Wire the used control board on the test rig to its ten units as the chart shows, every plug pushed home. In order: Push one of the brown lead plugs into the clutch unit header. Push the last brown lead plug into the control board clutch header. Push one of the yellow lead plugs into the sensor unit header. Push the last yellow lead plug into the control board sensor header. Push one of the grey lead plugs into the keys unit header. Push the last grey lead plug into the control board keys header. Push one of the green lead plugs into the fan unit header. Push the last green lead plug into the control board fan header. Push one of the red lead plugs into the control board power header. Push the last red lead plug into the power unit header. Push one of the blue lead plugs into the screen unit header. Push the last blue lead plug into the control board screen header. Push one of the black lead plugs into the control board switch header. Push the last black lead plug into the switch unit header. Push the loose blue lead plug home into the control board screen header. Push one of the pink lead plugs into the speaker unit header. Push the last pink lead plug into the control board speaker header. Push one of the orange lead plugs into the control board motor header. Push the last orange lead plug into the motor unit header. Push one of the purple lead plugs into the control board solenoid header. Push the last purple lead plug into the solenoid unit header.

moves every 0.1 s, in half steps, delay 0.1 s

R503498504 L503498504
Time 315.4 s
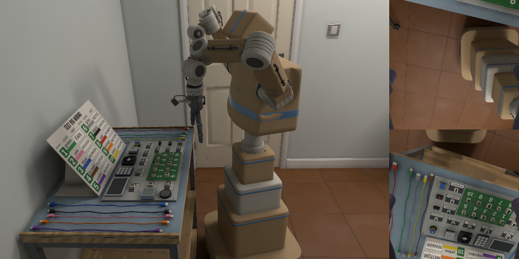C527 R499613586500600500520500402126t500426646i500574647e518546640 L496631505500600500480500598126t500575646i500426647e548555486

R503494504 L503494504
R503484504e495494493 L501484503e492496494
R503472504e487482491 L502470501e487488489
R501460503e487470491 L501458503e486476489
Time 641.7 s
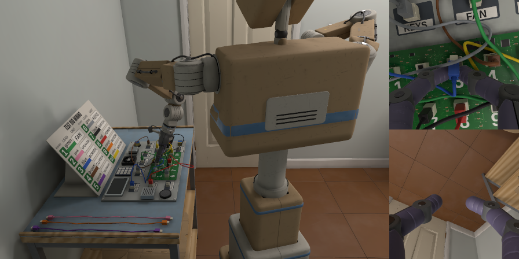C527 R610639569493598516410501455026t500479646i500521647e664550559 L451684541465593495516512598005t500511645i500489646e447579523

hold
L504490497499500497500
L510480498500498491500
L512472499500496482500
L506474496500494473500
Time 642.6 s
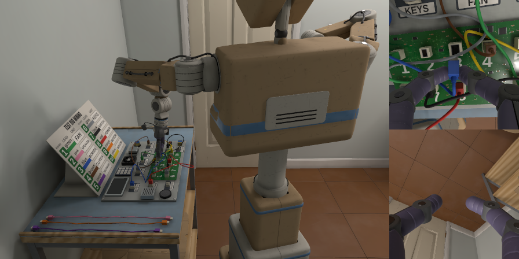C527 R610639569493598516410500455026t500479646i500521647e664550559 L453678541492599493513508599005t500511645i500489646e436575513

L494482499500494464500
L495482497500494464500
L493484496501494465500
L490486497501494465500
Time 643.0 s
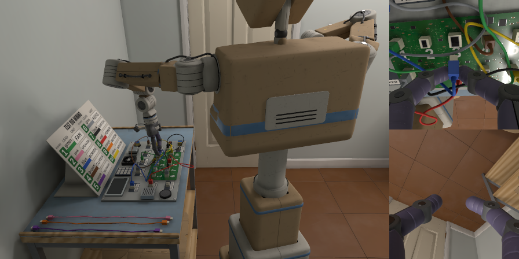C527 R610639569493598516410501455026t500479646i500521647e664550559 L452675541520598493511505599005t500511645i500489646e429574502

L487490498500494464500
L486494497500494464500
L485500499501494465500
L486508497501496465500
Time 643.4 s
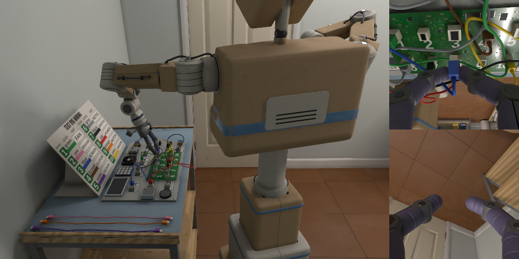C527 R610638569493598516411501455026t500479646i500521647e664550559 L450673541542591494508503600005t500511645i500489646e428575500

L488516497502496470500
L494522499502496479500
L498518499502498487500
hold
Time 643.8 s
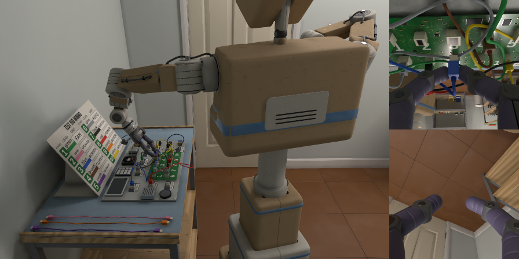C527 R610638569493598516410501455026t500479646i500521647e664550559 L448677541559581496506501600005t500511645i500489646e432582504

hold
hold
L504498497
hold
L499496497498502499500
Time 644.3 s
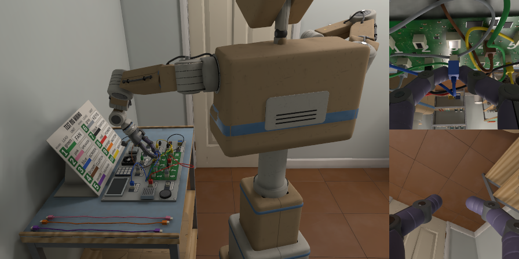C527 R610638568493598516411501455026t500479646i500521647e664550559 L448678541560580496506500600005t500511645i500489646e433584506

L489494499496504500500
L486496502496504500500
L490500502
L494508499
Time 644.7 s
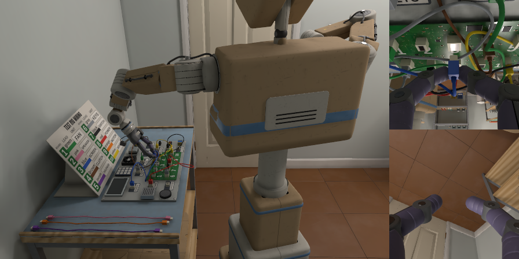C527 R610638569493598516410501455026t500479646i500521647e664550559 L445678541560580493508503600005t500511645i500489646e436585510

L499514497
L504514495
L509508495
L512504497
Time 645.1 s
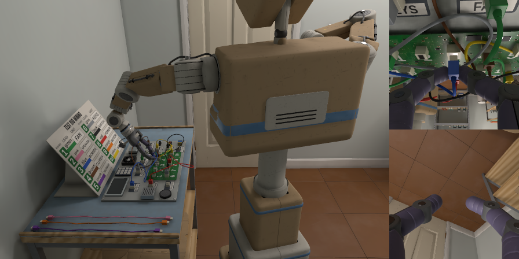C527 R610638568493598516411501455026t500479646i500521647e664550559 L445681542560580493508503600005t500511645i500489646e438588511

L514500498
L514498498
L511496496
L508496497
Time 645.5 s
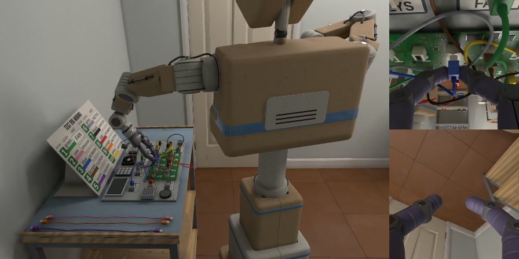C527 R610638569493598516410501455026t500479646i500521647e664550559 L447682542560580493508503600005t500511645i500489646e438588511

hold
L504496497
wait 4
L504496495
hold
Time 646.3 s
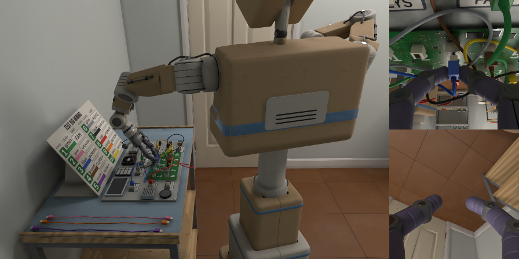C527 R610638569493598516410501455026t500479646i500521647e664550559 L447682542560580493508503600005t500511645i500489646e437588510

hold
hold
hold
L504498495501500503500
L504500495501498503500
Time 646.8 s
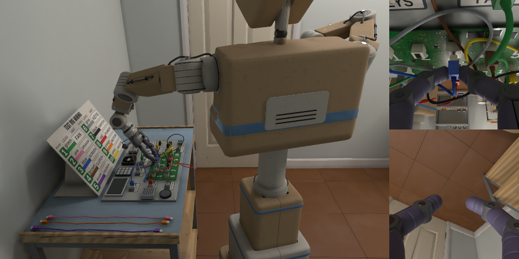C527 R610638569493598516410501455026t500479646i500521647e664550559 L447682541560580493508503600005t500511645i500489646e437588510

L504500497
L504502497
L504504497
L504506495
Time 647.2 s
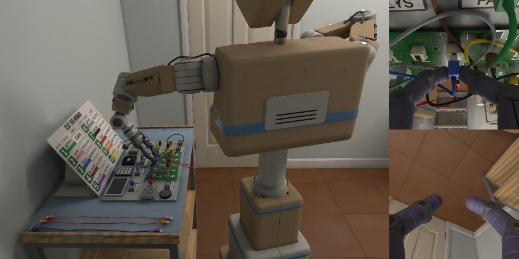C527 R610638568493598516411501455026t500479646i500521647e664550559 L448683541559580494507503600005t500511645i500489646e437588509

L504508495
L504512495
L504514495
L504516495
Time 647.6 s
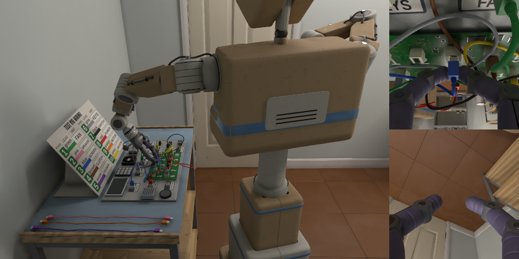C527 R610638568493598516410501455026t500479646i500521647e664550559 L448684541559580494507502600005t500510645i500489646e437589510

L504518495
L504514495
L504516495
L504512495
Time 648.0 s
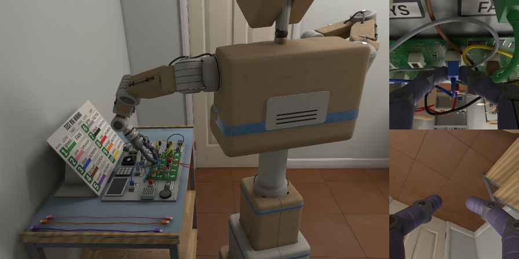C527 R610638568493598516410501455026t500479646i500521647e664550559 L448686541560580494507502600005t500510645i500489646e438591510

L503508495
L503504495
L503500495
L503498495499500502500
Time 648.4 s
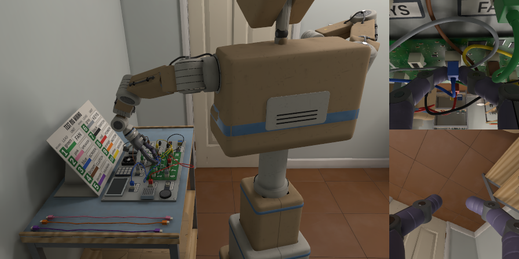C527 R610639569493598516410500455026t500479646i500521647e664550559 L448685541559580494507503600005t500510645i500489646e438591510

hold
hold
L502496496
hold
hold
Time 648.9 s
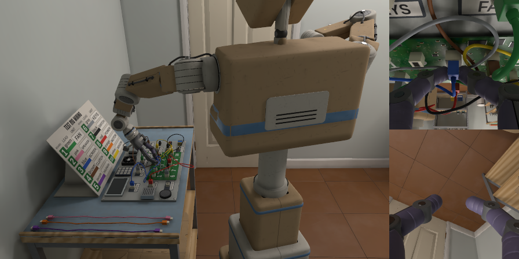C527 R610639569493598516411501455026t500479646i500521647e664550559 L448685541559581493507503600005t500510645i500489646e438590510

hold
Lt500471482i500542469
Lt500479488i500533479
Lt500495497i500511494
Lt500507501i500494500
Lt500509501i500492500
Lt500509501i500491501
Lt500507501i500494501
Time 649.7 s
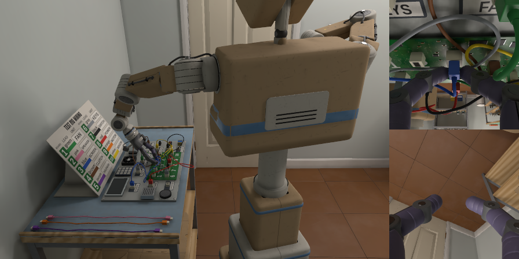C527 R610638569493598516410501455026t500479646i500521647e664550559 L448685541559581493507503600013t500515645i500486646e438590510

Li500498501
L503494499
L492480498i500501500
L480464499
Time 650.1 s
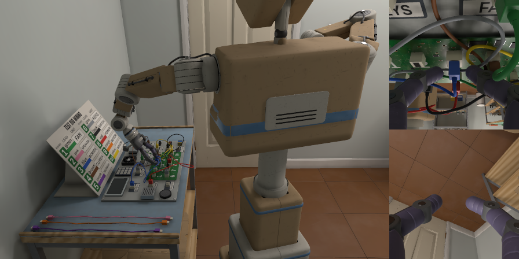C527 R610638569493598516410501455026t500479646i500521647e664550559 L448685541559581493507503600024t500521646i500480647e438590510

L472442498501500503500t500499500
L473422496499498506500t500498500
L478402487499496515500
L478392472501496525500t500498500
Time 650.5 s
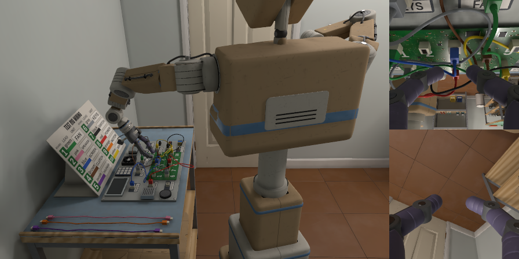C527 R610639569493598516411501455026t500479646i500521647e664550559 L442675541557582494506503600024t500521646i500481647e434581508

L467412435501494534500t500499500
L454448404500492540500
L444474388500490547500
L441488384497490552500
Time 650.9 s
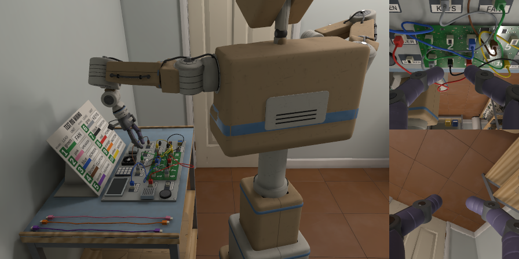C527 R610638568493598516411501455026t500479646i500521647e664550559 L434658530537593498500502600022t500519646i500481647e422567485

L440496386496490554500
L442498387495490556500
L444498388494488557500
L442498387493488559500e515508423
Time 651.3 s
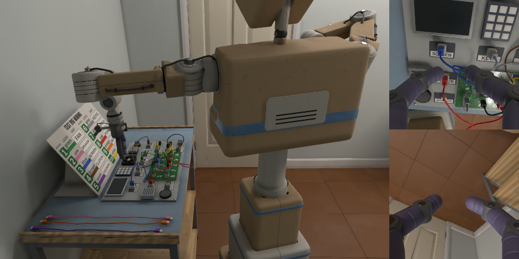C527 R610638568493598516410501455026t500479646i500521647e664550559 L420657506500600498492502600022t500519646i500481647e421570458

L439498383492488558500e516488436
L438498385491490556500e515470452
L438500390492492554500e513462464
L433504391492492554500e511468472
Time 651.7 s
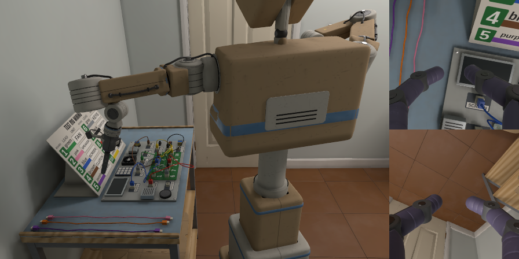C527 R610639568493598516410501455026t500479646i500521647e664550559 L406658483462592492483501599022t500519646i500481647e425569443

L421516410492496547500
L403528430492498543500
L392540461491498536500
L389550486493500528500
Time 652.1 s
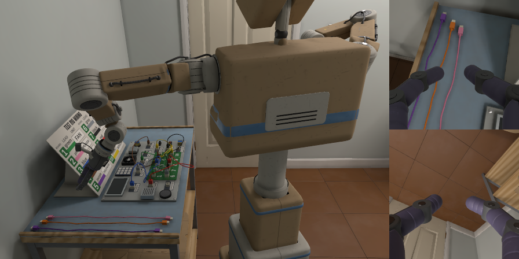C527 R610638568493598516410501455026t500479646i500521647e664550559 L389661465434574486479500598022t500519646i500481647e427565438

L402556501497502516500
L418558504
L438558503
L456556503502502501500
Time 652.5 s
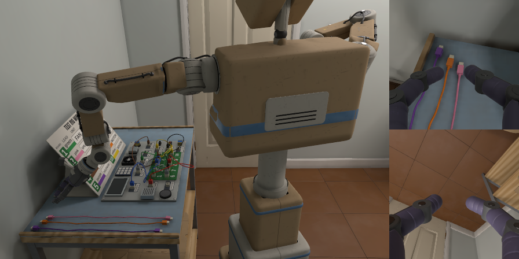C527 R610638569493598516411501455026t500479646i500521647e664550559 L367672463425564483478501598022t500519646i500481647e422572452

L470548501
L482536500
L491520500
hold
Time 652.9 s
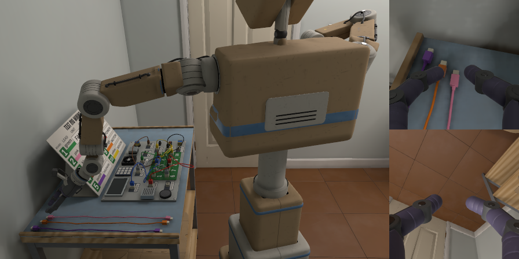C527 R610638568493598516411501455026t500479646i500521647e664550559 L360683464425564484479500598022t500519646i500481647e422581463

hold
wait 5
L501496498
hold
hold
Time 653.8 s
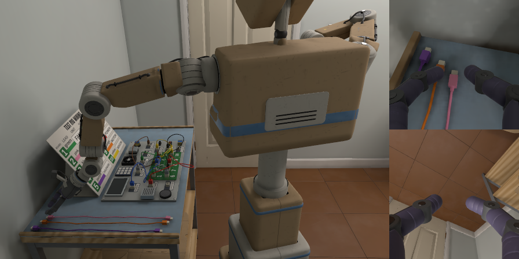C527 R610638568493598516411501455026t500479646i500521647e664550559 L359684464425564484479500598022t500519646i500481647e422582465

hold
L503500499500502500500t500497499i500504498
L503504499500508500500t500492497i500513495e503506490
L501508498500514500500t500496499i500506498
L500506496502516501500t500492497i500512496
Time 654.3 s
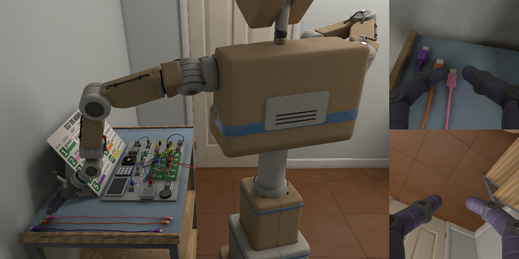C527 R610638569493598516410501455026t500479646i500521647e664550559 L359685464424564486483500598010t500515644i500488644e422583464

L503508499502514501500t500504502i500494503
L503508499500512500500
L501508498500510500500
L501508498500508500500
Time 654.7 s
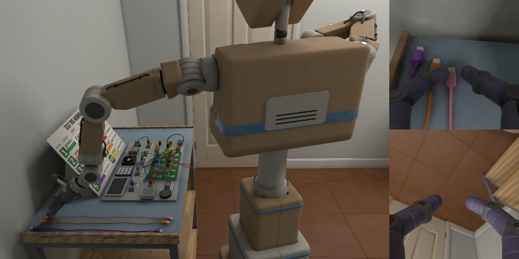C527 R610638568493598516411501455026t500479646i500521647e664550559 L359688464423564494492500600014t500516646i500486646e423584463

L503508499500506500500
L503508499
L501508498
L503508499
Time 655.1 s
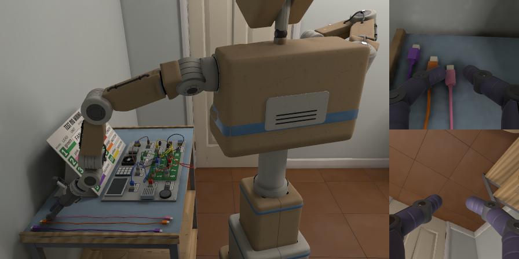C527 R610638568493598516410501455026t500479646i500521647e664550559 L359690464423564496495500600017t500518646i500484647e423587464

L504508497
L504508497e504514497
L503508499e504514495
L501508498e505514504
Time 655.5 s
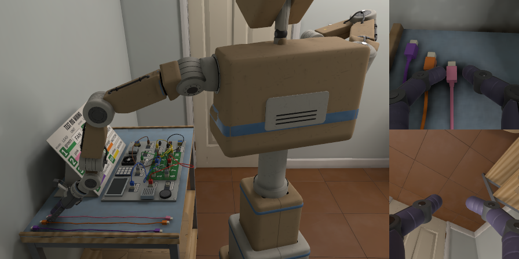C527 R610639569493598516410501455026t500479646i500521647e664550559 L359693464423564496495500600018t500518646i500483647e424589465

L503508499
L503496499
hold
hold
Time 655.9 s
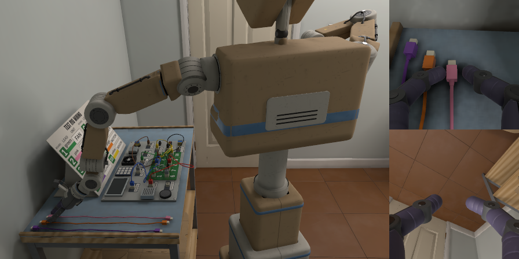C527 R610639569493598516410501455026t500479646i500521647e664550559 L359693464423564496495500600018t500518646i500483647e424591465

hold
hold
hold
L502494496
L503492495
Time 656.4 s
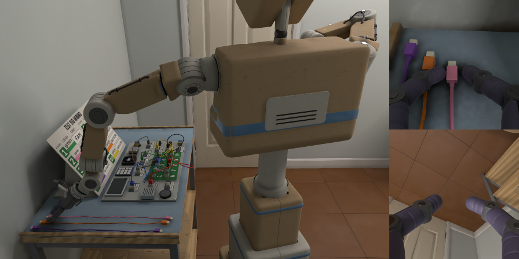C527 R610638568493598516411501455026t500479646i500521647e664550559 L359693464423564496495500600018t500518646i500483647e424590465

hold
hold
hold
hold
L505498498500502500500
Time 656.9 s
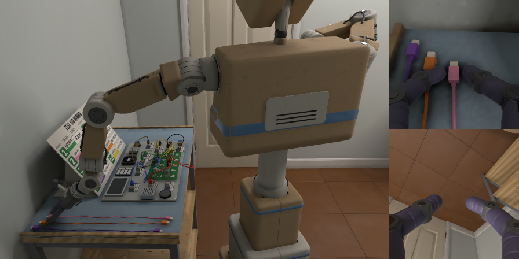C527 R610638568493598516411501455026t500479646i500521647e664550559 L359692464423564496495500600018t500518646i500483647e424590464

L508500497500506500500
L506500496
hold
hold
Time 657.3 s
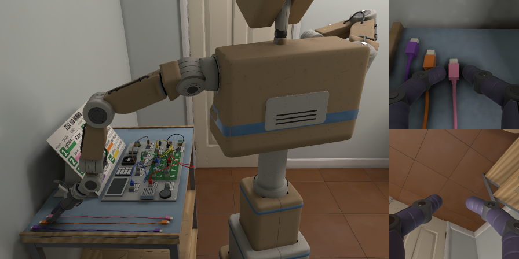C527 R610638568493598516410501455026t500479646i500521647e664550559 L360693464423564498498500600018t500518646i500483647e424590464

Lt500495500i500505500
hold
Lt500495500i500505500
Lt500494500i500505500
